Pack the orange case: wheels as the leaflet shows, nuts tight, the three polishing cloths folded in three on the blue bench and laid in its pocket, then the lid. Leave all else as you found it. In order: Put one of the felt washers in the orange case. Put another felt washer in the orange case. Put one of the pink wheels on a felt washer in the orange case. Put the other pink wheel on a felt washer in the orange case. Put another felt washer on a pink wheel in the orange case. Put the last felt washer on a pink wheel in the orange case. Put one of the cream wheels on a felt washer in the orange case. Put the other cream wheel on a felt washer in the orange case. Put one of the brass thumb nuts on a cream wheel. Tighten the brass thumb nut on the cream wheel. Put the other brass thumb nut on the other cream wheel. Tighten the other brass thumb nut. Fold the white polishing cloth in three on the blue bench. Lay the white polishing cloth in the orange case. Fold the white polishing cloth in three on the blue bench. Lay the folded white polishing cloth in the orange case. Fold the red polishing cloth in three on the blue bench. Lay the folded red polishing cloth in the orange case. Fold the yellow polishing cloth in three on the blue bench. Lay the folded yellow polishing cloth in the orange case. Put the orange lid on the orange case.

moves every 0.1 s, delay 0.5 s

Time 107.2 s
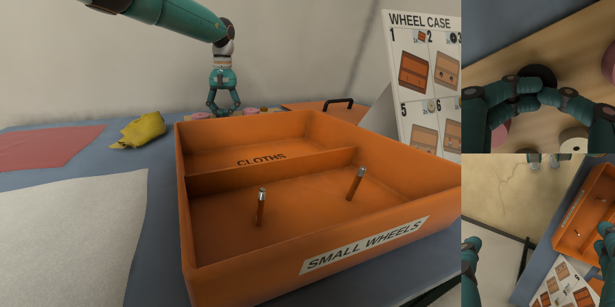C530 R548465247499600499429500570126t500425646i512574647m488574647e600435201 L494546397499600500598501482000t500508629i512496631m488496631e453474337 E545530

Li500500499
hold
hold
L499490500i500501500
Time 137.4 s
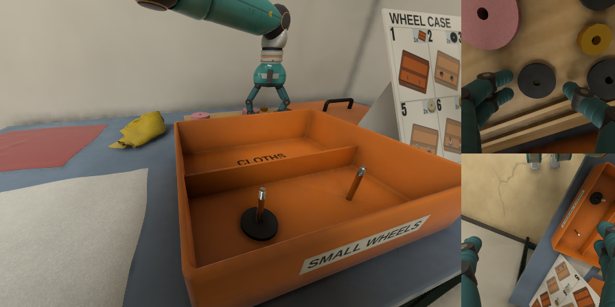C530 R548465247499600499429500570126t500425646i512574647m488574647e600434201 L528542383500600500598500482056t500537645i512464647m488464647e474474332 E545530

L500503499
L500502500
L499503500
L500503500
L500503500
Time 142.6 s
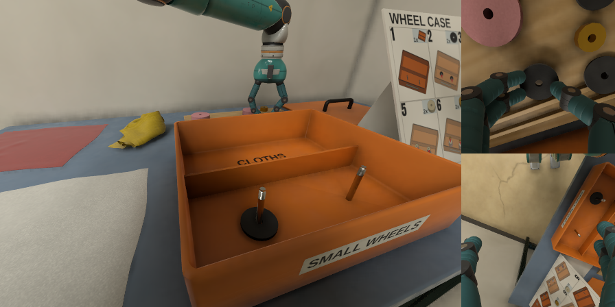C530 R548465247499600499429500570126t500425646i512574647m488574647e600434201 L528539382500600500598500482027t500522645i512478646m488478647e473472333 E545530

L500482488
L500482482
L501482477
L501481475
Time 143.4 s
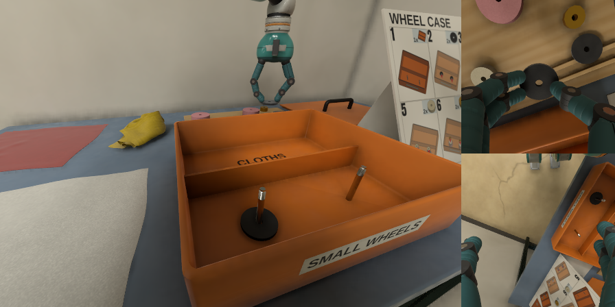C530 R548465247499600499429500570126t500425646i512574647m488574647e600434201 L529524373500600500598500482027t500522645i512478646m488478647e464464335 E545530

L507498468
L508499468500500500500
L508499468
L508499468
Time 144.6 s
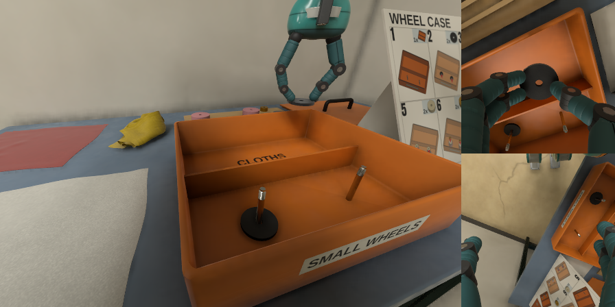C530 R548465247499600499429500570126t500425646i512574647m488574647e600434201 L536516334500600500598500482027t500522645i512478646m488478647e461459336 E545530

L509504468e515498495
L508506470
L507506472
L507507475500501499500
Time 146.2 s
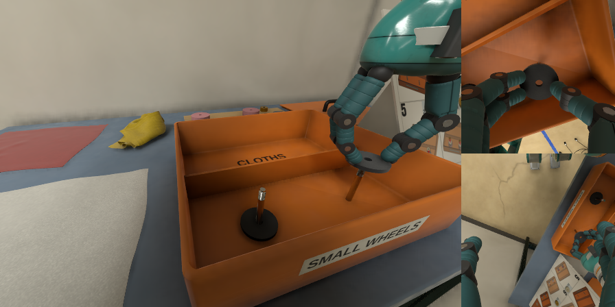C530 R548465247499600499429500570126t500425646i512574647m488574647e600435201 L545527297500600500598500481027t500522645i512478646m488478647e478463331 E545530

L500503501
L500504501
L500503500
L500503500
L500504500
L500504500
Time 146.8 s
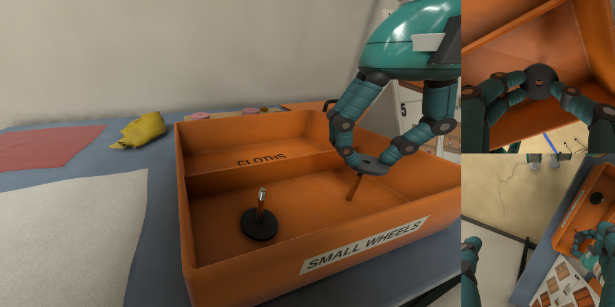C530 R548465247499600499429500570126t500425646i512574647m488574647e600435201 L545528297500600500598500481027t500522645i512478646m488478647e478464331 E545530

L500503500
L500503500
L500504500
L500505500
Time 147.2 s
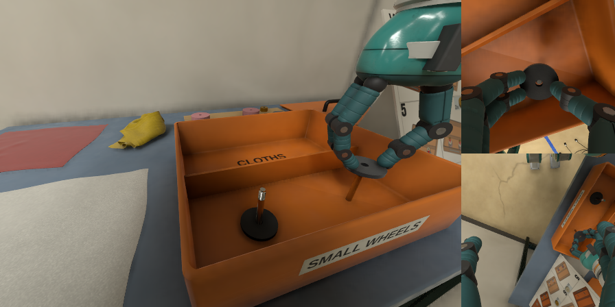C530 R548465247499600499429500570126t500425646i512574647m488574647e600435201 L545529298500600500598500481027t500522645i512478646m488478647e478464331 E545530

L500506500
L500506500
L500505500
L500505500
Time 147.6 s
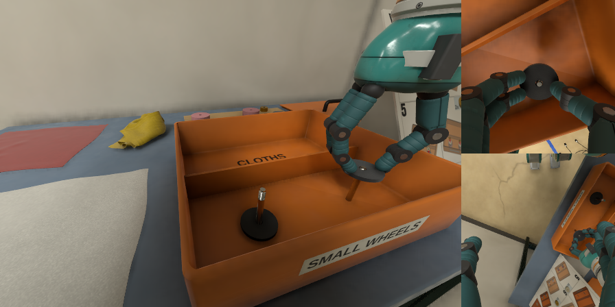C530 R548465247499600499429500570126t500425646i512574647m488574647e600435201 L545531298500600500598500481027t500522645i512478646m488478647e478466331 E545530

L500506500
L500506500
L500506500
L501506500
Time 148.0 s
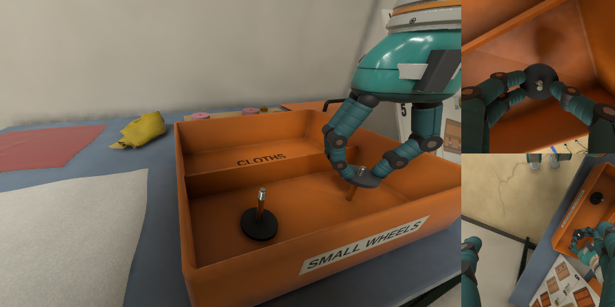C530 R548465247499600499429500570126t500425646i512574647m488574647e600435201 L545533298500600500598500481027t500522645i512478646m488478647e478467331 E545530

L501505500
L500505500
L499506500
L500506500
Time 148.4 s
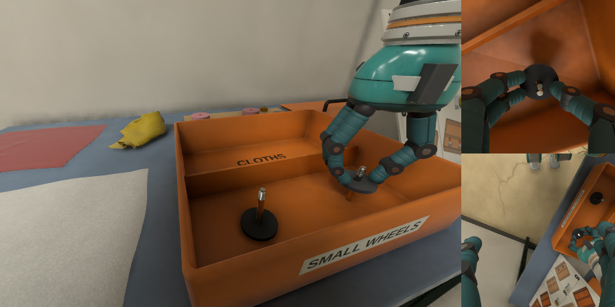C530 R548465247499600499429500570126t500425646i512574647m488574647e600435201 L545536298500600500598500481027t500522645i512478646m488478647e478468331 E545530

L500506500
L500506500
L500505500
L500505500
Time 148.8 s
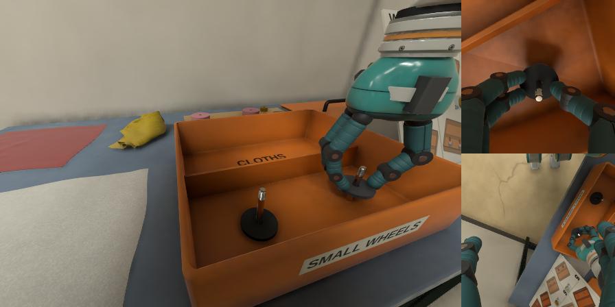C530 R548465247499600499429500570126t500425646i512574647m488574647e600435201 L545538298500600500598499481027t500522645i512478646m488478647e478470331 E545530

L500506500
L500506500
L500504500
L500503500
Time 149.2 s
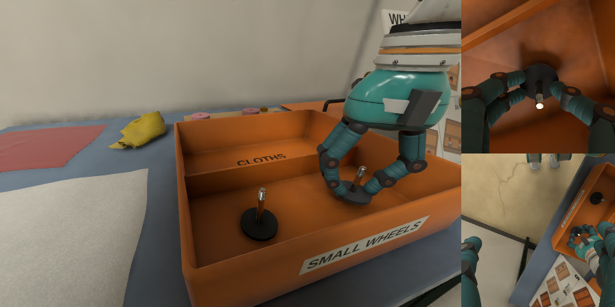C530 R548465247499600499429500570126t500425646i512574647m488574647e600435201 L545541298500600500598500481027t500522645i512478646m488478647e479471330 E545530

L500503500
L500500500
hold
hold
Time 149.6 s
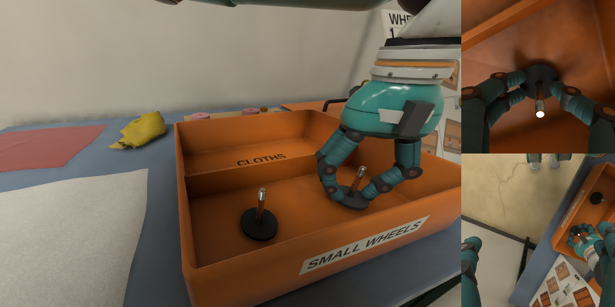C530 R548465247499600499429500570126t500425646i512574647m488574647e600435201 L545543298500600500598499481027t500522645i512478646m488478647e479472330 E545530

hold
hold
hold
hold
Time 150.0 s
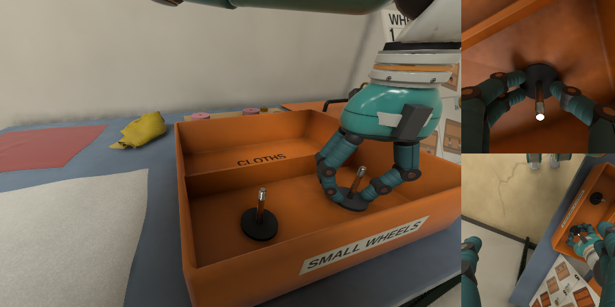C530 R549465247499600499429500570126t500425646i512574647m488574647e600435201 L545544298500600500598500481027t500522645i512478646m488479647e479473330 E545530

Lt500495498i500504499m500503499
Lt500505500i500495500m500494500
Lt500513500i500488500m500487500
Lt500515500i500486500m500486500
Lt500511500
Li500495500
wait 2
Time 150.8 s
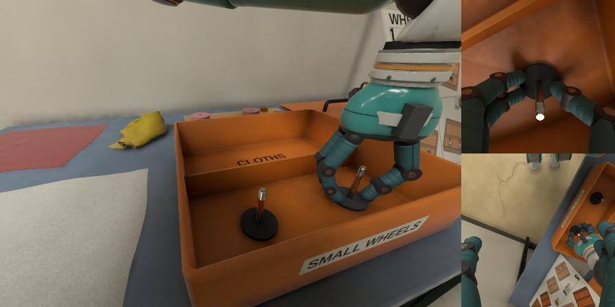C530 R548465247499600499429500570126t500425646i512574647m488574647e600435201 L545544298500600500598499481035t500526645i512474646m488474647e479473330 E545530

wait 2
L500496500
L500490500
L500483500
L500479500
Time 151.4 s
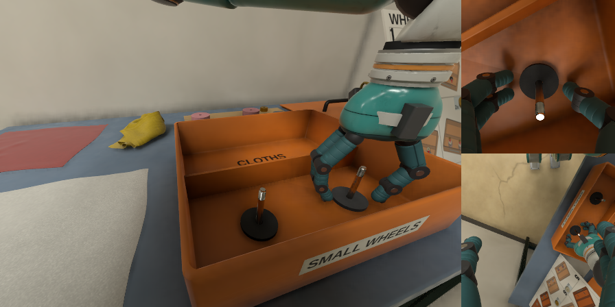C530 R548465247499600499429500570126t500425646i512574647m488574647e600435201 L545544298500600500598499481055t500537645i512465646m488464646e479473330 E545530

L500477500
L500476499
L500480500
L500486500
L500492500
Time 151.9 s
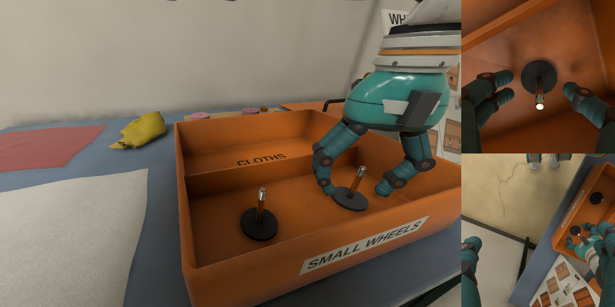C530 R548465247499600499429500570126t500425646i512574647m488574647e600435201 L545539298501600500598499481055t500537645i512465646m488464646e478470331 E545530

hold
L500499500
hold
Lt500503500i500497500m500497500
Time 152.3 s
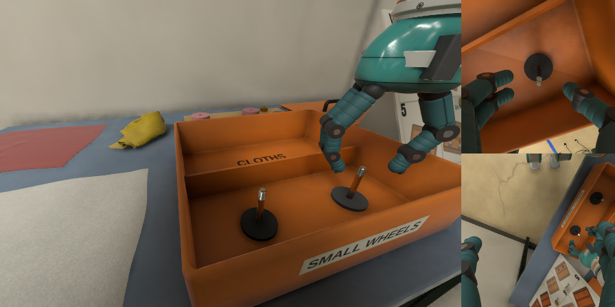C530 R548465247499600499429500570126t500425646i512574647m488574647e600435201 L545530298501600500598499481055t500537645i512465646m488464646e478465331 E545530

L499497501t500510500i500489500m500490500
L499493501
L498488501
L498485502i500497500
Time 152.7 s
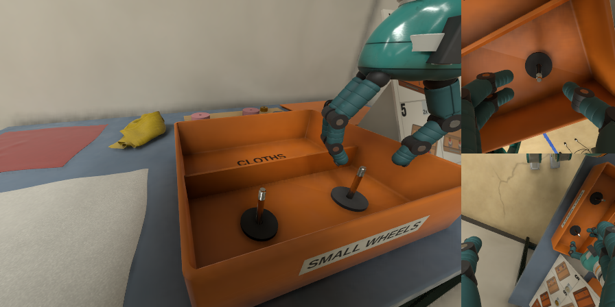C530 R548465247499600499429500570126t500425646i512574647m488574647e600435201 L545527298500600500598499481055t500537645i512465646m488464646e478464331 E545530

L496483504
L493483507
L488486513
L484490519
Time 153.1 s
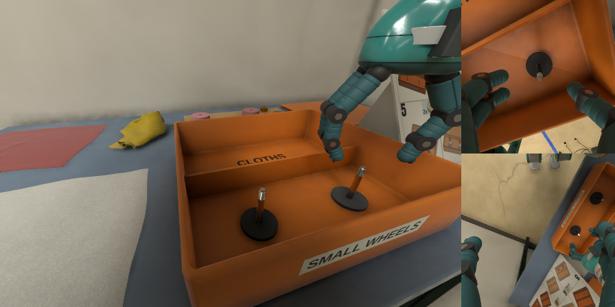C530 R548465247499600499429500570126t500425646i512574647m488574647e600435201 L545526298500600500598500481070t500544645i512457646m488457647e478463331 E545530

L479495527
L475498532
L473499533
L472499534
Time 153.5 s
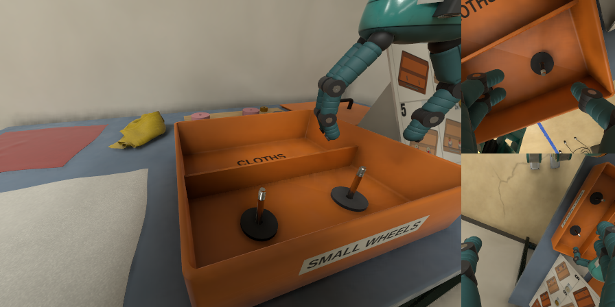C530 R548465247499600499429500570126t500425646i512574647m488574647e600435201 L542518300501600500598499481075t500547645i512454646m488455646e473459332 E545530

L473500534
L473499534e469494501
L473499534
L473499534
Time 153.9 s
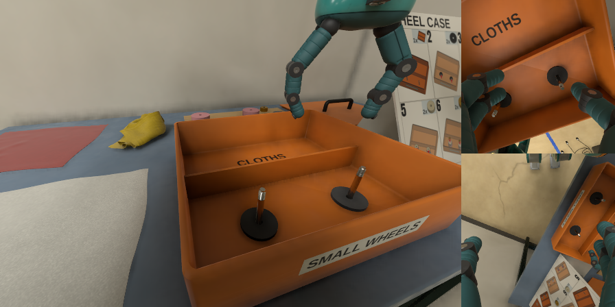C530 R548465247499600499429500570126t500425646i512574647m488574647e600435201 L533516312501600500598499481075t500547645i512454646m488455646e459458336 E545530

L473500534500500501500
L473500534
L473499534
L473499534
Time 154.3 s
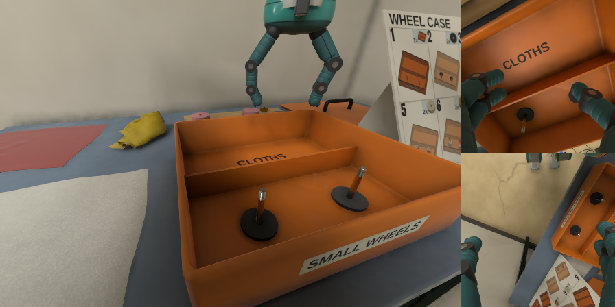C530 R549465247499600499429500570126t500425646i512574647m488574647e600434201 L521515327501600500598499481075t500547645i512454646m488455646e444456336 E545530

L473499534
L473501534
L474504533
L475509532
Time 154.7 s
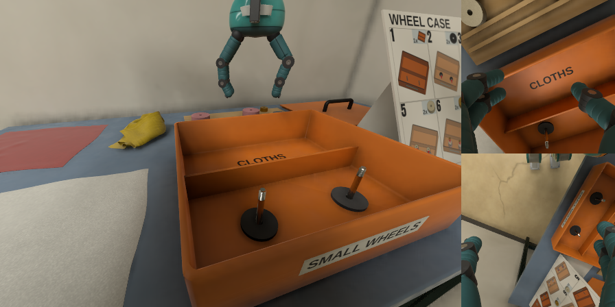C530 R549465247499600499429500570126t500425646i512574647m488574647e600435201 L509516342500600499598500481075t500547645i512454646m488455646e433456335 E545530

L477514532
L478518531
L479518529e498503500
L481517527
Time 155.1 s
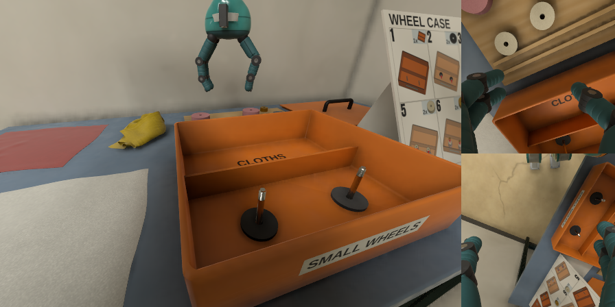C530 R548465247499600499429500570126t500425646i512574647m488574647e600435201 L498515356500600499598499481075t500547645i512454646m488455646e426455334 E545530

L484514523
L487514520500499501500
L489511517
L490510514
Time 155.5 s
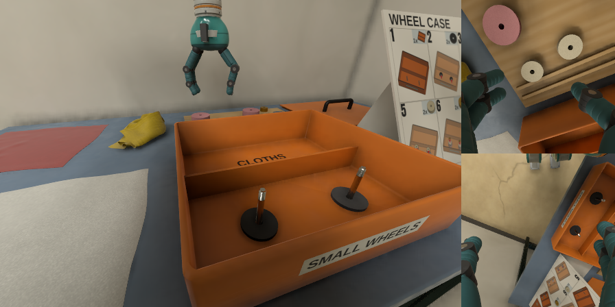C530 R548465247499600499429500570126t500425646i512574647m488574647e600435201 L488521370500600499598499481075t500547645i512454646m488455646e423457333 E545530

L492507511501500500500
L495505508
L497503504
hold
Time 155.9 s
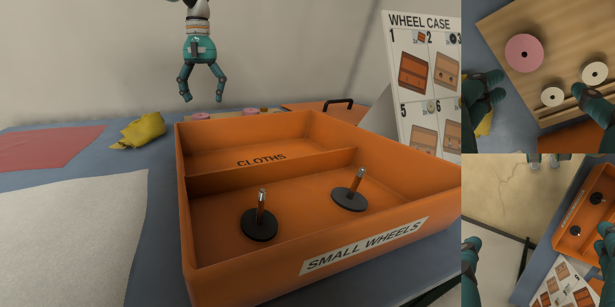C530 R548465247499600499429500570126t500425646i512574647m488574647e600435201 L480528382500600499598500482075t500547645i512454646m488455646e424460334 E545530

L500500500
hold
hold
L501504500
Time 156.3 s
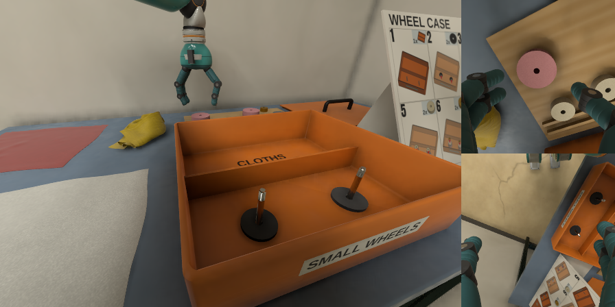C530 R548465247499600499429500570126t500425646i512574647m488574647e600435201 L477531386500600500598500482075t500547645i512454646m488455646e424461334 E545530

L501508500
L500513501
L500516501
L501517500500501500500
L500516500
L500514500
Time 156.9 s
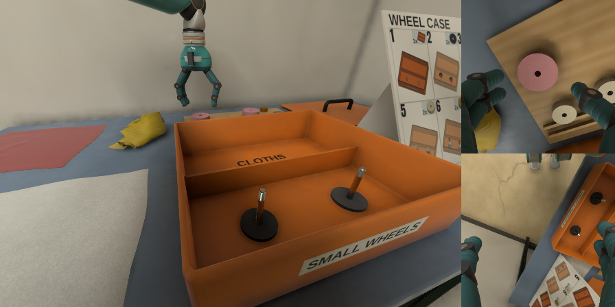C530 R548465247499600499429500570126t500425646i512574647m488574647e600435201 L476533386500600500598500482075t500547645i512454646m488455646e424462334 E545530

L500510500
L500505500
hold
L500500500
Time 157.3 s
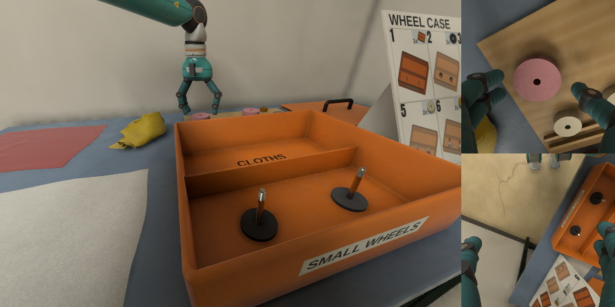C530 R548465247499600499429500570126t500425646i512574647m488574647e600435201 L477539386500600500598500481075t500547645i512454646m488455646e425465334 E545530

hold
Lt500495500i500504500m500504500
Lt500487500i500512500m500512500
Li500512500m500512500
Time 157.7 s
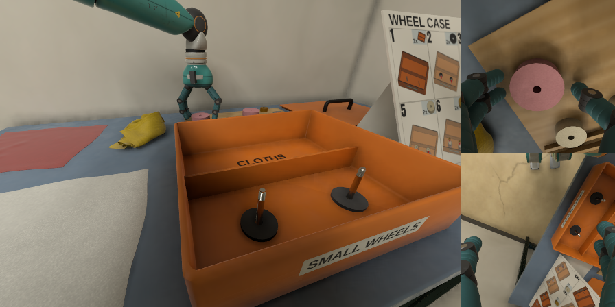C530 R548465247499600499429500570126t500425646i512574647m488574647e600435201 L477543386500600500598500481075t500547645i512454646m488455646e426467335 E545530

Lt500488500i500512500m500512500
Lt500499500i500501500m500501500
Lt500495499i500503499m500504499
Lt500488498i500507499m500508499
Lt500485497i500511498m500511498
hold
Lt500484497i500513498m500513498
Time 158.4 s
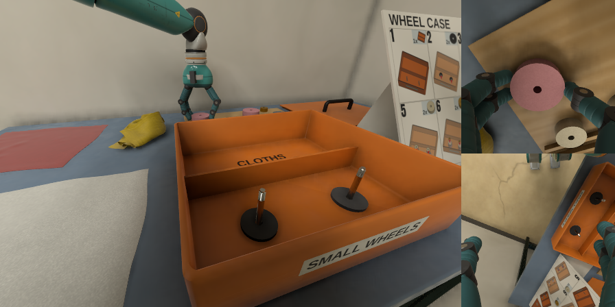C530 R548465247499600499429500570126t500425646i512574647m488574647e600435201 L477543386500600500598500481053t500535645i512465647m488465647e426467335 E545530

hold
hold
L500499500
L500497500
L500494500
L500493500
L500492500
L500490500
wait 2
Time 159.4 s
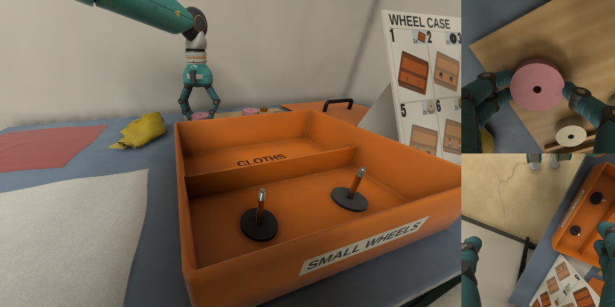C530 R548465247499600499429500570126t500425646i512574647m488574647e600435201 L477542386500600500598500481051t500534645i512465646m488465646e425466335 E545530

hold
L501496500
L501491499
L500487498
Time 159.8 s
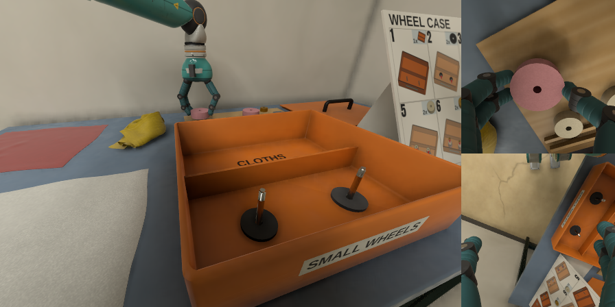C530 R548465247499600499429500570126t500425646i512574647m488574647e600435201 L476539386500600500598500481051t500534645i512465646m488465646e425465334 E545530

L500486497
L502484494
L504483489
L506484482
L507486476
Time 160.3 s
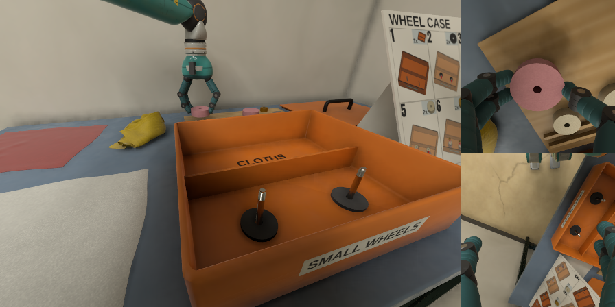C530 R548465247499600499429500570126t500425646i512574647m488574647e600435201 L477537386500600500598500481051t500534645i512465646m488465646e425464334 E545530

L509487471
L510486468
L511485465
L511484464
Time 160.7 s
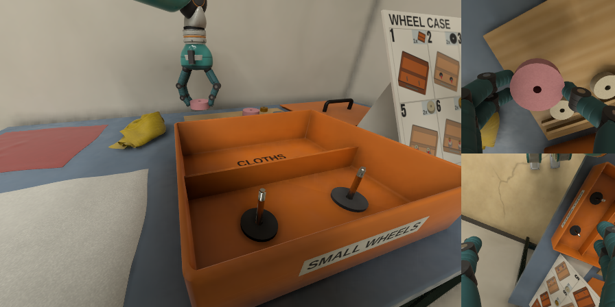C530 R549465247499600499429500570126t500425646i512574647m488574647e600435201 L478529382500600500598500481051t500534645i512465646m488465646e422460333 E545530

L511485464
L512487464e497489497
L513492464e500493499
L513496463e501496500
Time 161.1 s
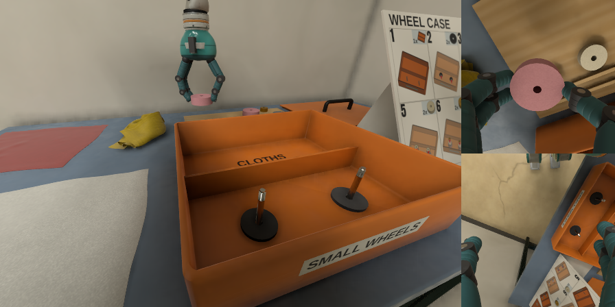C530 R548465247499600499429500570126t500425646i512574647m488574647e600435201 L481524371500600500598500481051t500534645i512465646m488466646e419457332 E545530

L513498463500500500500e503498501
L514498463
L514500462
L514500461
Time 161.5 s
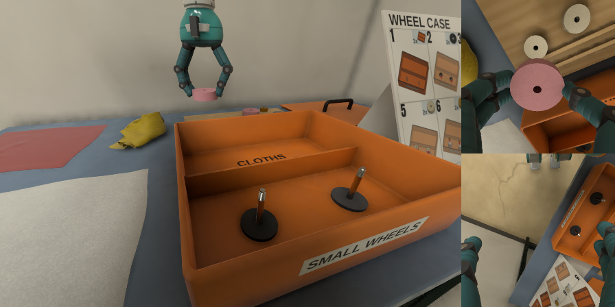C530 R548465247499600499429500570126t500425646i512574647m488574647e600435201 L486518355500600500598500481051t500534645i512465646m488466646e416453330 E545530

L514499462
L514500462
L514500462500500499500
L514499462
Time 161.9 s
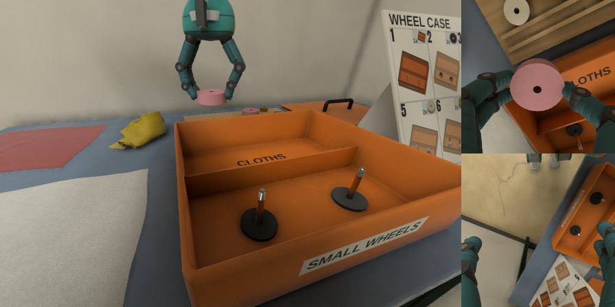C530 R548465247500600499429500570126t500425646i512574647m488574647e600435201 L492517338500600501598500482051t500534645i512465646m488466646e418452331 E545530

L514499462
L514500463499500500500
L513502463e531501504
L512504463
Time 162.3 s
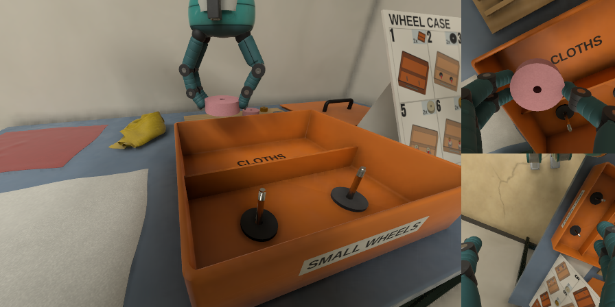C530 R548465247499600499429500570126t500425646i512574647m488574647e600435201 L499517319500600500598501481051t500534645i512465646m488466646e427453334 E545530

L510506467
L508507472
L506510479499499499500
L504513487
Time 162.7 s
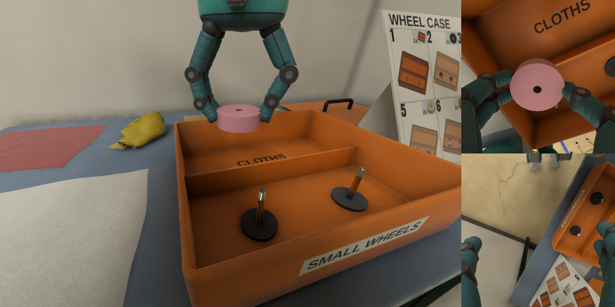C530 R548465247499600499429500570126t500425646i512574647m488574647e600435201 L504517304500600500598500481051t500534645i512465646m488466646e437455336 E545530

L501515493
L500515498
L500512500
L500508500
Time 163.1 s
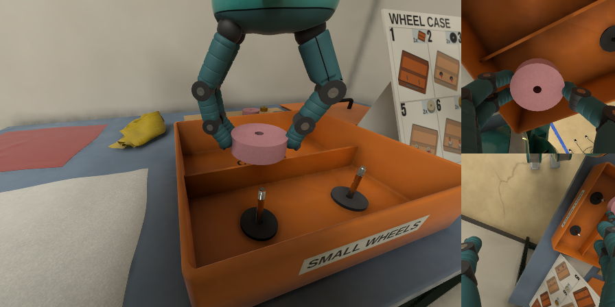C530 R548465247500600499429500570126t500425646i512574647m488574647e600434201 L509519289500600500598500482051t500534645i512465646m488466646e452457337 E545530

L500504500
hold
L500500500
hold
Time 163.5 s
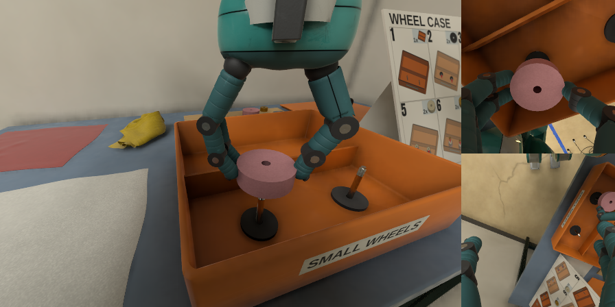C530 R548465247499600499429500570126t500425646i512574647m488574647e600435201 L510525286500600500598500482051t500534645i512465646m488466646e454461337 E545530

hold
L500500500
L500501500
L500502500
L500503500
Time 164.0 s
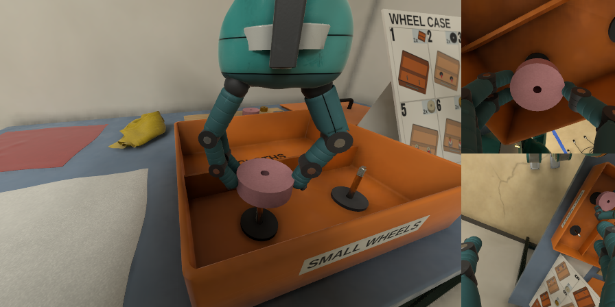C530 R548465247499600499429500570126t500425646i512574647m488574647e600435201 L510528286500600499598499482051t500534645i512465646m488466646e454462337 E545530

L500503500
L500503500
L500503500
L500503500
L500503500
L500503501
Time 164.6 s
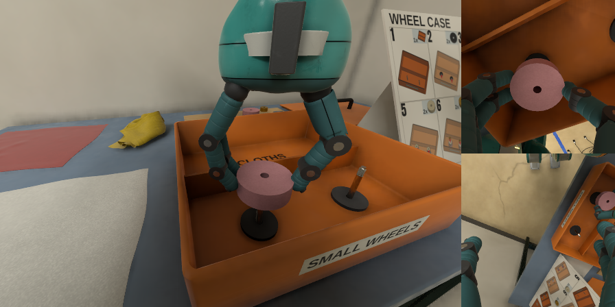C530 R548465247499600499429500570126t500425646i512574647m488574647e600435201 L510528286500600499598499482051t500534645i512465646m488466646e455463337 E545530

L500503501
L500504500
L500505500
L500506500
